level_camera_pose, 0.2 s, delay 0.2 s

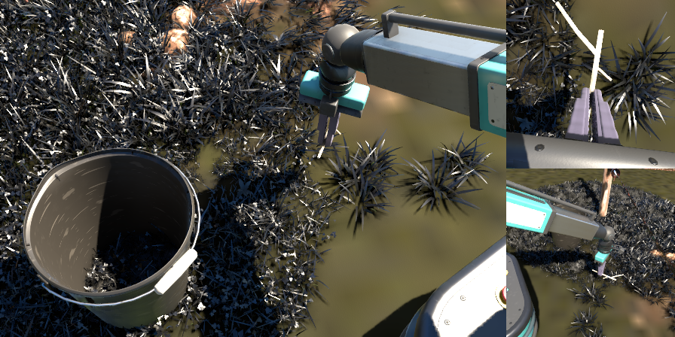R 160 919 728, 0 100 0, 93 0 -36, 6. Camera 1036, 0 82 57, 100 0 0
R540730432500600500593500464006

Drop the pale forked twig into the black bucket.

R536722428500600500593500464000
